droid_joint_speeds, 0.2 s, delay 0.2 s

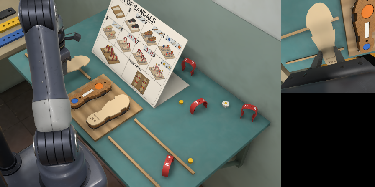R joints -58 43 84 0 52 57, 313 406 74, 0 1 -100, 0 -100 -1, 39. Torso joints 481. Base. Camera -180 -645 1176, 44 50 -75, 76 -65 0

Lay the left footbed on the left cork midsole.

[0.40, -0.32, 0.71, 0.00, -0.38, -0.41, 0.72, 0.000, 0.000, 0.000, 0.00]
